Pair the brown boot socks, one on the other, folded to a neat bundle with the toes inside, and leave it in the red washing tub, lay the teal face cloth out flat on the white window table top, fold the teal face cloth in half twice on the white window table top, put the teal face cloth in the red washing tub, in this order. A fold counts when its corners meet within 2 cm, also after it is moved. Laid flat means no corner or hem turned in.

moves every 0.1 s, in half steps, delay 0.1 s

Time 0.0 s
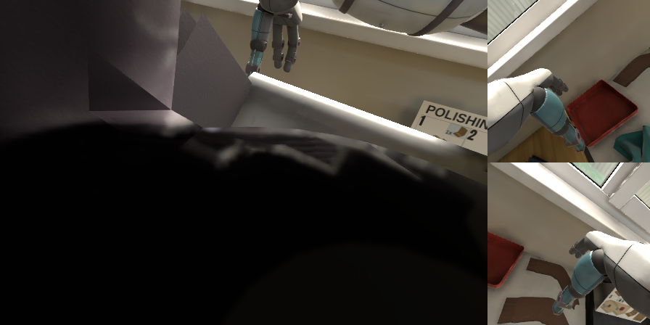C543 R513549378500600500554500584119t521486652i530630654m506630655e605506310 L436562418500600500445500416119t521514652i530370654m506370654e329566360

hold
B497499501
B489498503
B477496506
B466493509
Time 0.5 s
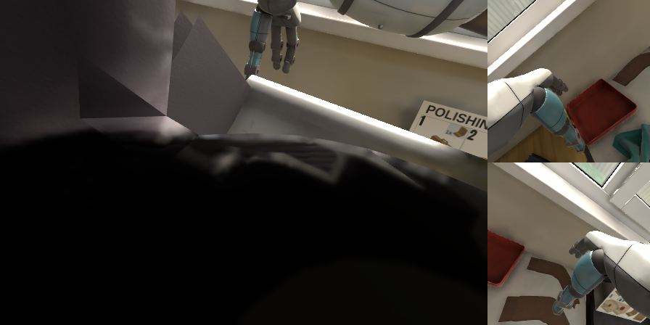C543 R512550377499600500554501584119t521486652i530630654m506630655e604506309 L434562416500600499446499416119t521514652i530370654m506370654e328566358

B456491512
B448489515
B442488516
B438487517
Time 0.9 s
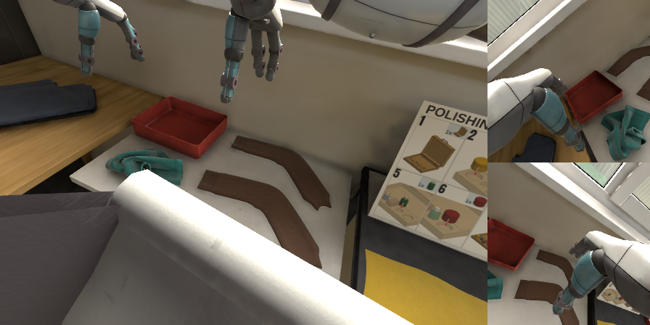C543 R500549359499600500550500586119t521486652i530630654m506630655e596506297 L421562396500600500449500414119t521514652i530370654m506370654e318566337

B435487518
B435486518
B437487518
B441488517
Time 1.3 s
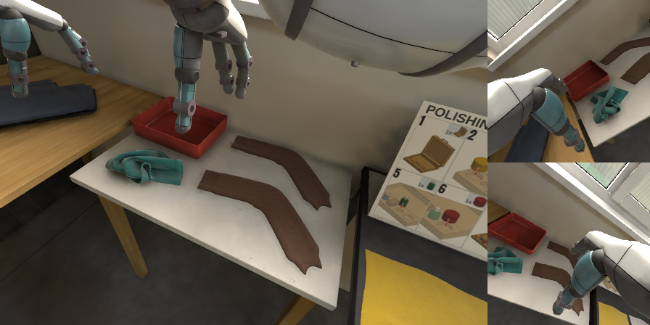C543 R485549335500600500546500589119t521486652i530630654m506630655e584506278 L404561367501600500454500411119t521514652i530370654m506370654e305566303

B446489515
B454490513
B463492510
B473495507
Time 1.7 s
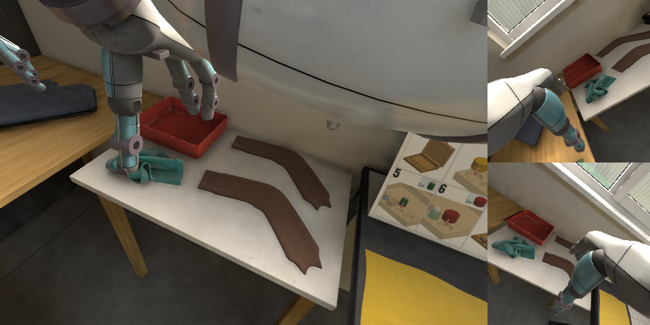C543 R474549315500600500542500591119t521486652i530630654m506630655e575506262 L391561343501600500458500409119t521514652i530370654m506370654e295566274

B484497504
hold
hold
hold
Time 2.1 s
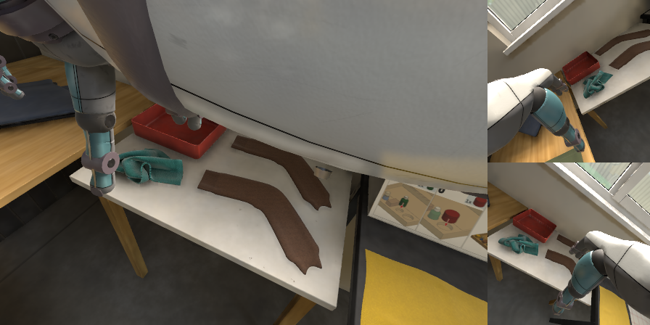C543 R471549309500600500541500591119t521486652i530630654m506630655e572506256 L388561337501600500459500409119t521514652i530370654m506370654e292566264

hold
hold
hold
hold
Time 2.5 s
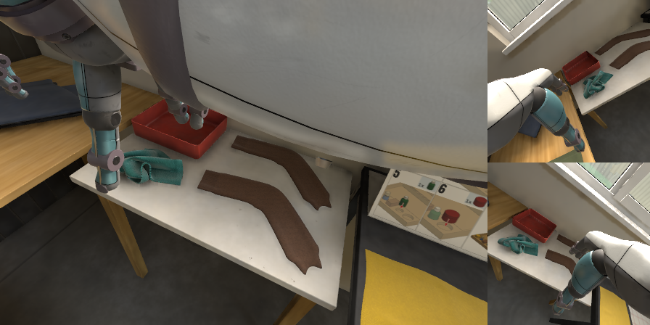C543 R471549310500600500541500591119t521486652i530630654m506630655e572506257 L389561338500600500459500409119t521514652i530370654m506370654e292566264

hold
R515510509500496500500t500501500i500499500m500499500 L520508513500504500500t500499500i500501500m500501500
R532518516500492500500t500504501i500496501m500496500 L541514524500508500500t500496501i500504501m500504500
R553528522500490500500t500507501i500493501m500493500 L564520537500512500500t500493501i500507501m500508500
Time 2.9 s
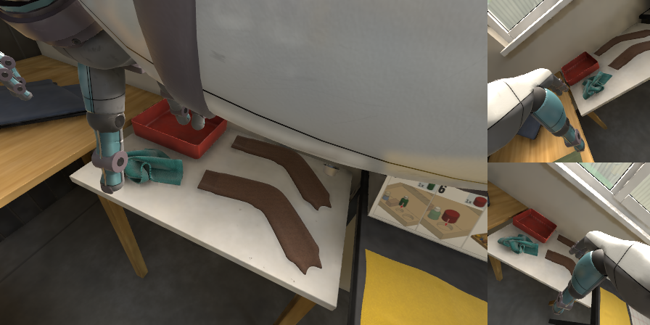C543 R473550311500600500539500592119t521487652i530628654m506630654e573507255 L391563339500600500457500410119t521513652i530372654m506370654e293565266

R565534528500486500500t500509501i500491501m500490500 L581524546502514499500t500491501i500509501m500510500e544506570
R570538532501484502500t500510500i500490500m500489500 L589528553502516499500t500490500i500510500m500510500e561520572
R571538533503484500500t500510500i500491500m500489500 L593528555502518499500t500490500i500509500m500510500
R571538533503484500500t500510500i500491500m500490500e537508426 L593528555502518499500t500490500i500509500m500510500
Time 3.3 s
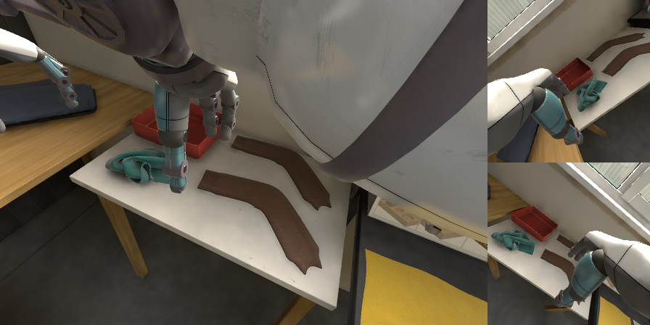C543 R487558318500600500529500596097t522499653i530616655m506617654e582510242 L408568349500600500447500415097t522501653i530384655m506383654e301566280

R571538533503484500500t500510500i500490500m500490500e532504430 L593530552502516499500t500490500i500510500m500511500
R571540533503484500500t500511500i500490500m500489500 L593530552503516498500t500489500i500510500m500511500
R571540533503484500500t500511500i500490500m500489500 L594530553502518496500t500489500i500510500m500511500
R573542532501482502500t500511500i500490500m500489500 L593530555500518497500t500490500i500510500m500511500
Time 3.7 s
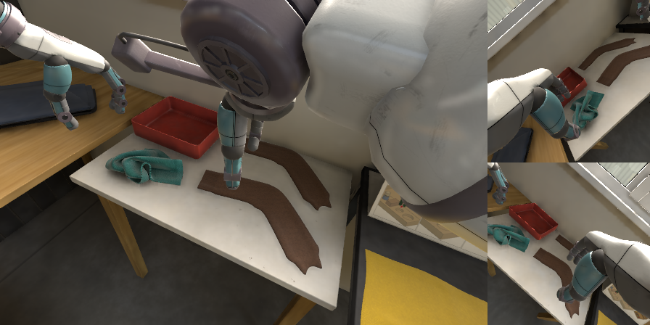C543 R502566325500600501517499598071t522512653i530604655m506604655e589511227 L428574361500600500437500422071t522488653i530396655m506397654e318572294

R573540535501482502500t500510500i500489500m500489500 L593530555502518499500t500490500i500511500m500511500
R573540535503484500500t500509500i500495500m500495500e512502460 L594530553503518498500t500491500i500505500m500505500
R571540533503484500500t500502500i500495500m500496500 L594530553503516498500t500498500i500505500m500504500
R571538533503484500500t500502500 L593530555503516498500t500498500
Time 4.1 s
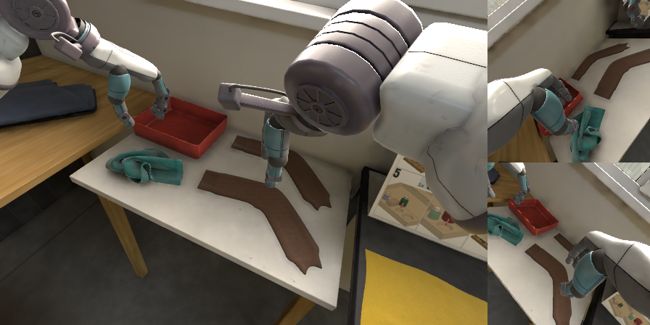C543 R517575332500600501505499600048t522524653i530593655m506593655e592513218 L449581372501600500427501431048t522476653i530407655m506408654e336575303

R573540532503484500500i500496500 L593530555502518496500i500504500
R571540533501484502500t500510498i500492498m500496499 L593530555500518497500t500489498i500508498m500504499
R571540533500484500500t500501500i500500499m500499500 L594530553502516499500t500498500i500500499m500501500
R571540533502484499500i500503500e502498499 L594530553503516498500i500497500
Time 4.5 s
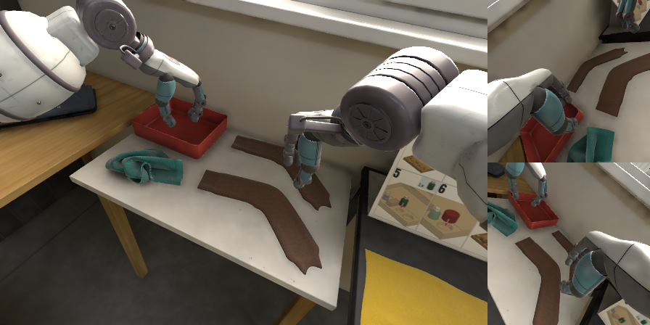C543 R532583340500600502492498600038t522529652i530586654m506589654e593514213 L468587384501600500419501441038t522471652i530414654m506411654e355575312

R571540533503484500500i500504501 L593532552503518498500i500496501
R571538533501484502500t500499500m500501500 L593532552502518496500m500499500
R570538535501484502500 L592528553502516496500
R564536531503484500500 L586528550502516499500
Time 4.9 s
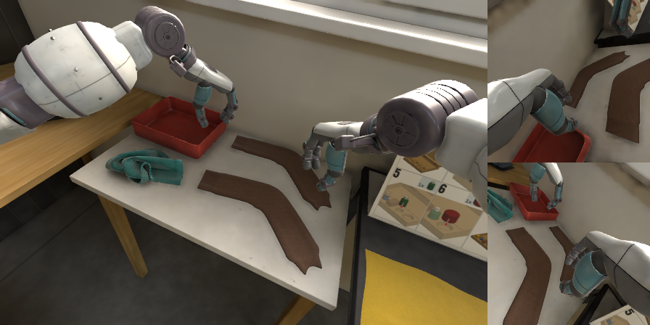C543 R548592347499600502480498598044t521526653i530590655m506590654e593514214 L488593395502600501412502452043t521474653i530410655m506410654e374572318

R558534526502486499500 L577526544502514499500
R547524522502490499500 L561520534503512498500
R532516516502492499500 L544514524503508498500
R513508507 L524506512
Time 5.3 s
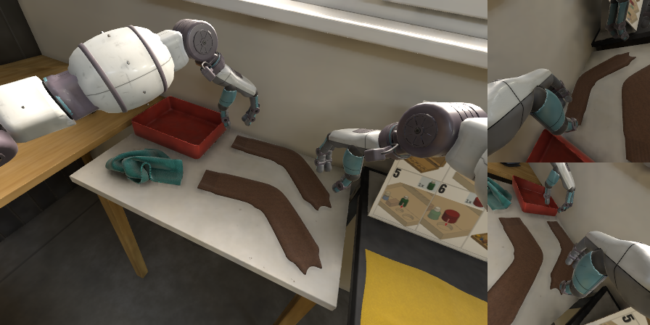C543 R560598353499600503471497596044t521526653i530590655m506590654e591517217 L503598404502600501408502461043t521474653i530410655m506410654e392566323

hold
hold
hold
R505518509 L506518511
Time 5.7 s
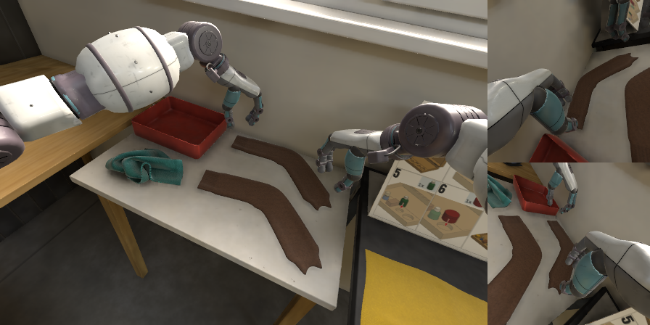C543 R561599353499600503470496595044t521526653i530590655m506590654e591518218 L505599405503600502408503462043t521474653i530410655m506410654e395565323

R510540520e488514524 L512538521499502498500
R512562529498500501500e483524533 L519560531
R513570533e478534537 L520570535
R511572527e477538533 L516572528
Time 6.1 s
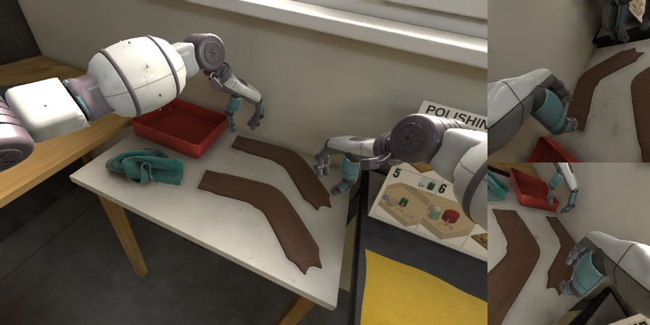C543 R563608358499600503470497595044t521526653i530590655m506590654e589521223 L508608410504600501407504463043t522474653i530410655m506410654e400564323

R507560519e481532525 L512562519
R505548509e485526514 L506548511
R501540502e489522509 L501540502
R498520501 L500520500
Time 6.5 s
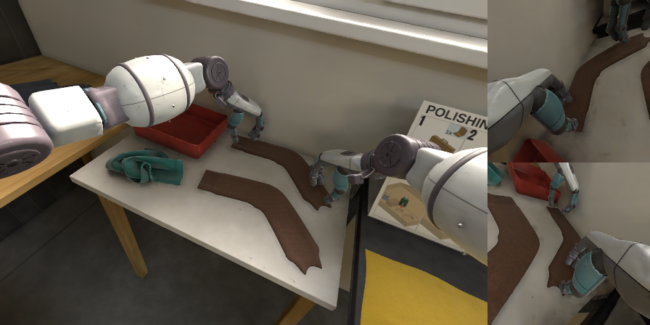C543 R564621361499600503470497595044t521526653i530590655m506590654e584529229 L510621414504600501407503463043t522474653i530410655m506410654e408562322

hold
hold
hold
R502500499
R502504499 L500504500
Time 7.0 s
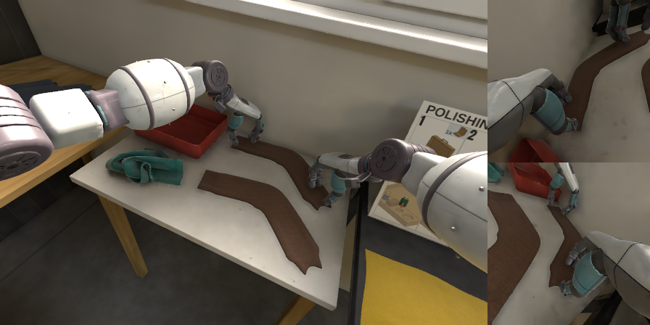C543 R564622361499600503470497595044t521526653i530590655m506590654e583530229 L510622414504600501407504462043t522474653i530410655m506410654e409563322

R500508500 L501506502
R498510501 L501508502
R501508502 L500508500
R500508500 L500510500
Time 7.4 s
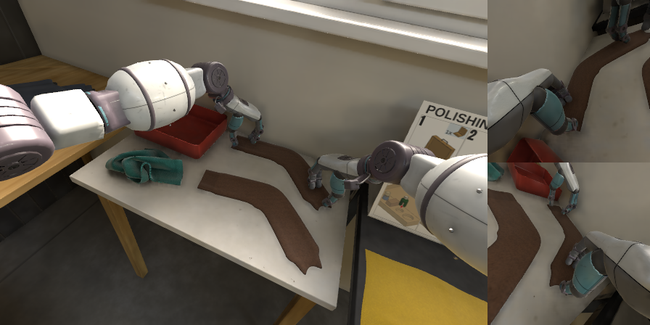C543 R564624361499600503470497595044t521526653i530590655m506590654e583531229 L510623414504600501407504462043t522474653i530410655m506410654e409563322

R500508500 L502508499
R500510500 L502510499
R501510502
R500512500 L500510500
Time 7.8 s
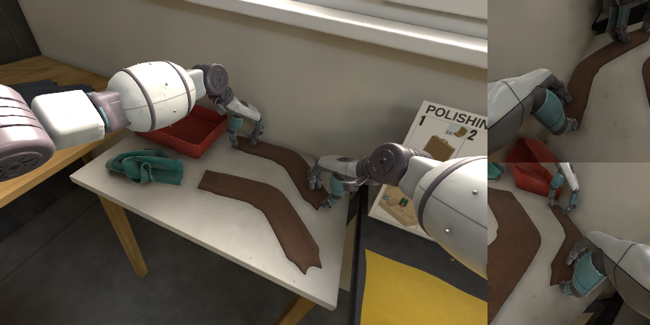C543 R564625361499600503470497595044t522526653i530590655m506590654e583532230 L510624414504600501407504462044t521474653i530410655m506410654e410562322

hold
L500512500t501501500
hold
R501510502501500502500t500499501
hold
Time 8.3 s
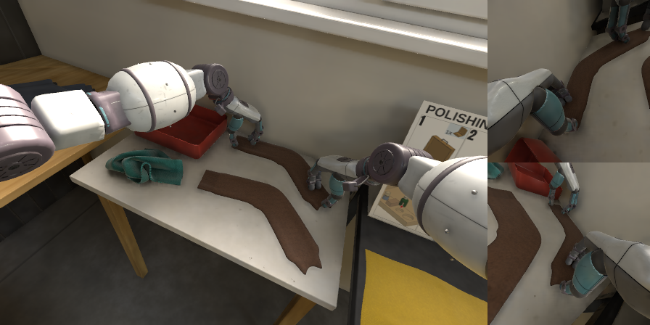C543 R564625361499600503470497595044t522526653i530590655m506590654e583532230 L510624414503600501407503463043t521474653i530410655m506410654e410562322

hold
R500512500
Rt499502500i500498500m500499500 L501512502t501500501i500502500m500501500
R500512503t500505500i500495500m500495500 L502512503t501496500i500505500m500505500
R499512506t500505500i500495500 L505512504i500505500
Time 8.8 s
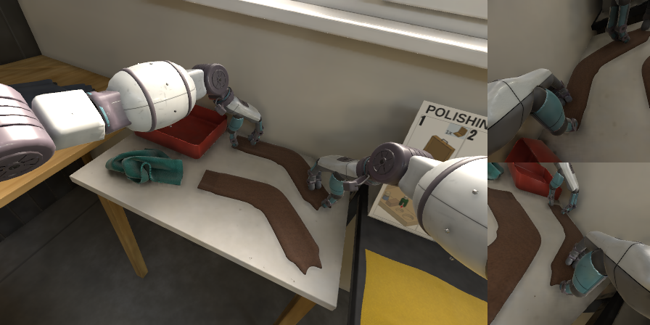C543 R564625361499600503470497595043t521526653i530589655m506590654e583532230 L510624414503600501407503463043t521474653i530411655m506410654e410562322

R499512508t500506500i500495500m500495500 L507512502t501495500i500505500m500505500
R497512510t500507499i500495500m500495500 L508512504i500505500m500505500
R497512510t500508499i500495500m500495500 L506512505t501496500i500505500m500505500
R497512510i500494500m500495500 L506512505t500495500i500505500m500505500
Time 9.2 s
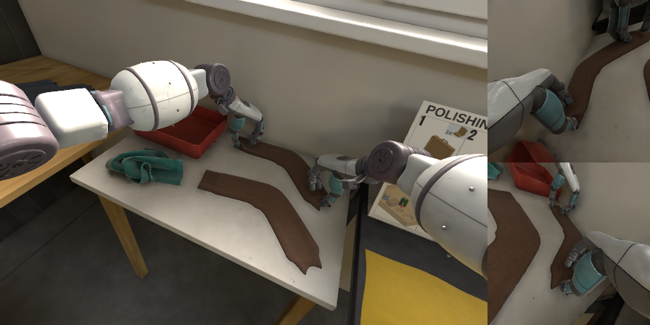C543 R564625362499600503470497595035t521528654i530582655m506583654e582532231 L512624414503600501407503462033t521471653i530418655m506417654e412561322

R497512510t500506500i500494500m500495500 L505512504t500495500i500505500m500505500
R497512510t500506500i500494500m500495500 L507512502t500495500i500506500m500505500
R499512508t500507500i500494500m500495500 L508512504t501494500i500506500m500505500
R499512508t500509499i500494500m500495500 L508512504t501494500i500506500m500505500
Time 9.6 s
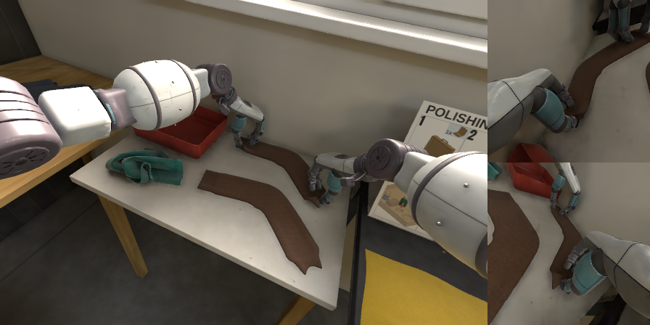C543 R563625364499600503470497595026t521530654i530575655m506577654e581533232 L513624415503600501407503462023t520468653i530424655m506424654e414560322

R497512510t500509499i500494500m500495500 L508512504t501494500i500506500m500505500
R497512510t500509499i500493499m500495500 L508512504t501494500i500506500m500505500
R499512508t501507499i500494499m500495500 L506512505t500494500i500507500m500505500
R498512507t500507500i500494500m500495500 L506512505t500493500i500507500m500505500
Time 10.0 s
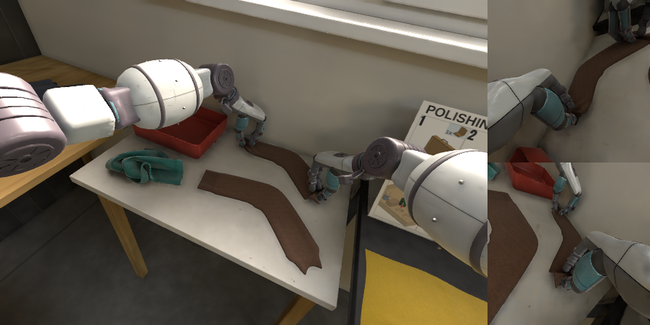C543 R563625365499600503470497595012t521536654i530567655m506570654e581533233 L514624415503600501407503463011t521462654i530432655m506430655e416559322

Rt500507500m500495500 Lt500493500i500507499m500505500
Rt500508499i500495499m500495500 Lt500493500m500505500
Rt500510499m500495500 Lt501493499m500505500
Rt501509499m500496500 Lt501492498i500505498m500502499
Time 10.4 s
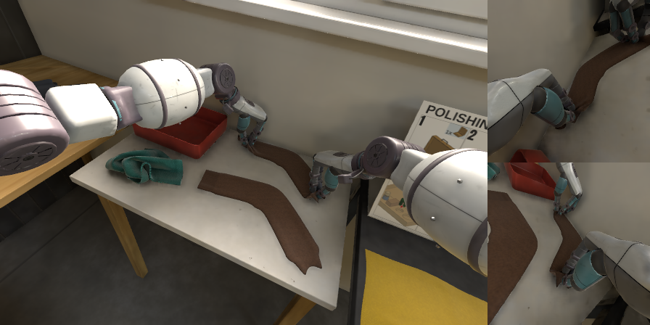C543 R563625366499600503470497595002t521541654i530561654m506564655e580533234 L515624416504600501407504462000t521456654i530438655m506436655e417558322

Rt501509499m500497500 Lt502481494i499513495m500505497
Rt501510499 Lt504471488i499520491m500508495
Rt501510498i500497499m500497499 Lt504467486i498523489m501509495
R500514503t502521493i499488496m500493497 Li500523490
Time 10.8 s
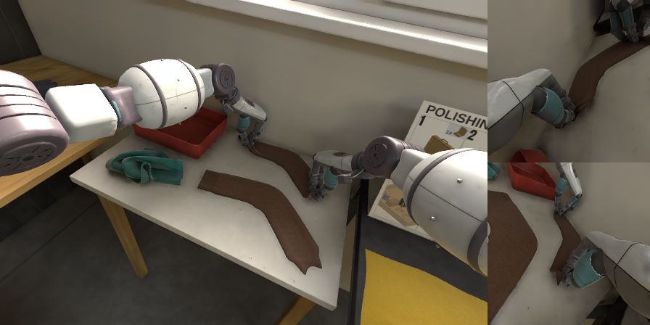C543 R563625366499600503470497595000t521544655i530563655m506562655e580533234 L515624416504600501407504462000t520453653i528437655m506441652e417558322

Rt504532487i499480491m501490494 Lt505469487m501506497
Rt504536485i498478490m501490494
Rt504535485i500478490 Li499522490
hold
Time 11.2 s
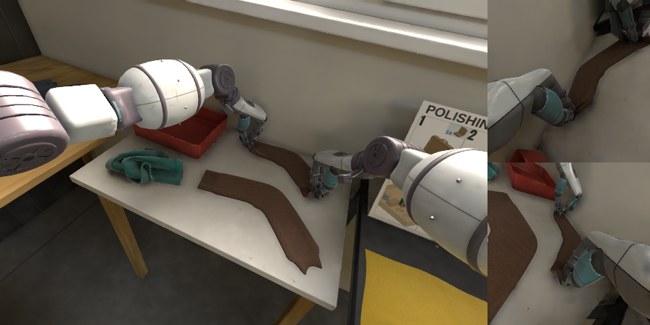C543 R563625366499600503470497595000t521545654i530562655m505559654e580533234 L515625416504600501407504462000t518451652i529439654m507441652e417558322

hold
Li498518491
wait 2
R498492504 L502488499
R496472505 L503468498
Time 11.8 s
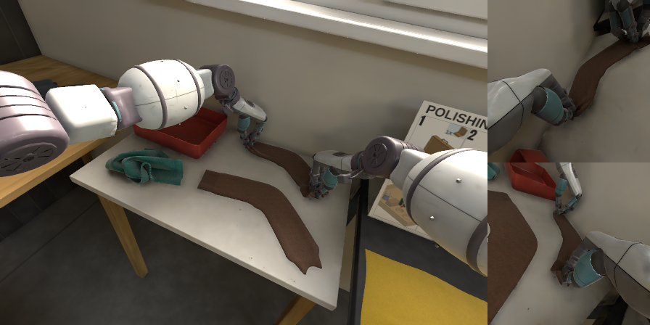C543 R562625366499600503470497595000t520546654i529562655m505559654e580533234 L515625416504600501407504462000t518449652i531441654m506439653e417558322

R496458505 L503458498
R495460504e507474499 L502462496
R498476501e504482502 L501478494
hold
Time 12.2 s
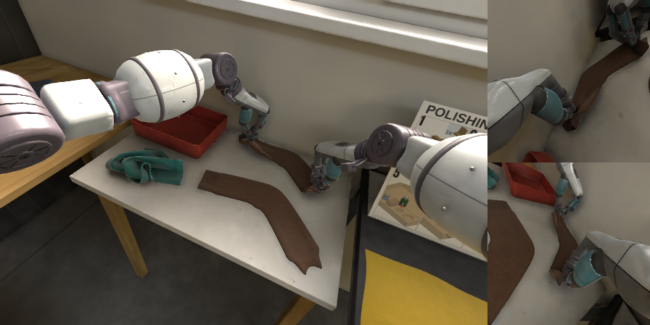C543 R562617367499600504470496595000t520546654i529562655m505559654e582529233 L516616415504600501407504462000t518448652i531441654m506439653e414558323

hold
L501506502
hold
R499500498
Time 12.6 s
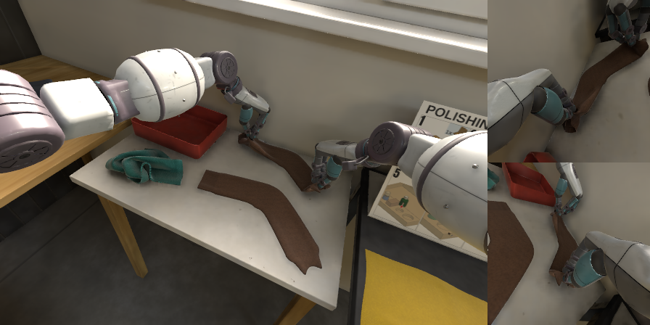C543 R562617367499600503470496595000t520546654i529562655m505559654e582528233 L516616415504600501407504462000t518448652i531441654m506439653e414558323

hold
hold
hold
R499488488 L501488484
R497472477 L500472467500498500500
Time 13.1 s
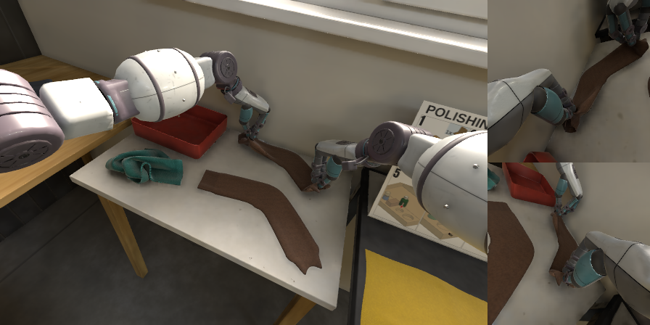C543 R562617367499600503470496595000t520546654i529562655m505559654e582528233 L516616415504600501407504462000t518448652i531441654m506439653e414558323

R496456465500498500500 L499456453500496500500
R494448456500496500500 L498448446500496500500
R495444454500496500500 L499446440500496500500
R496446455500496500500 L499446440498496501500
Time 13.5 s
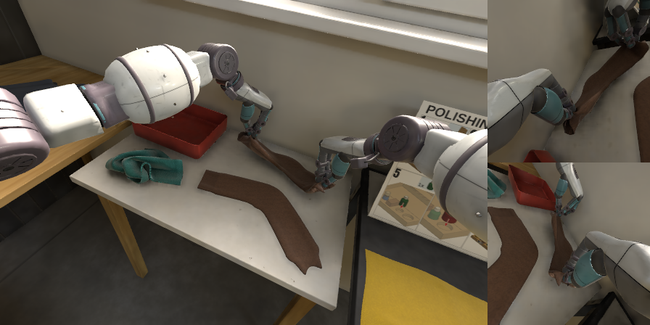C543 R561608360499600504469496595000t520546654i529562655m505559654e587524226 L516608406504600502408504460000t518448652i531441654m506439653e406564321

R495448458498496501500e522466460 L500446442498496501500
R497450460498496501500 L501450446498496501500
R496460468 L501462456
R497472477498498501500 L501472472498498501500
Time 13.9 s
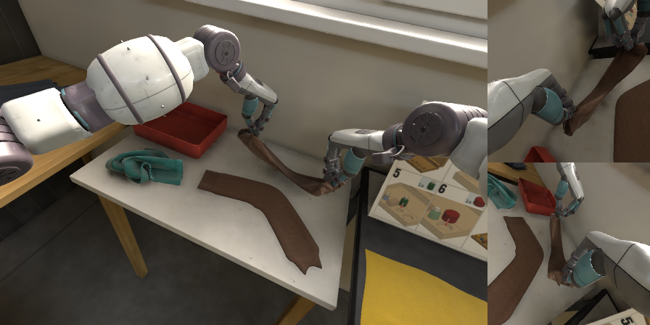C543 R560597351499600504466496594000t520546654i529562655m505559654e592517216 L516596393503600502410504458000t518448652i531441654m506439653e399569319

L500488487
R500498500
hold
hold
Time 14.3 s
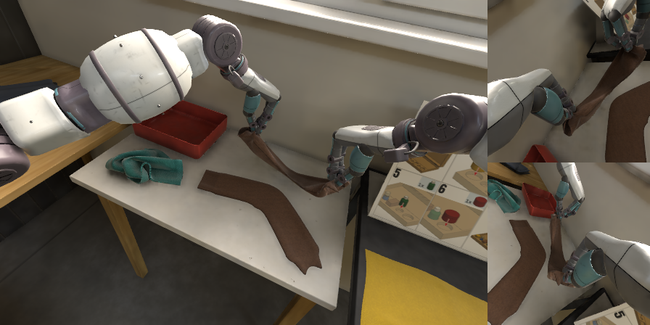C543 R559593348499600503465496594000t520546654i529562655m505559654e593516213 L516592389503600502410503457000t518448652i531441654m506439653e399569319

hold
hold
hold
hold
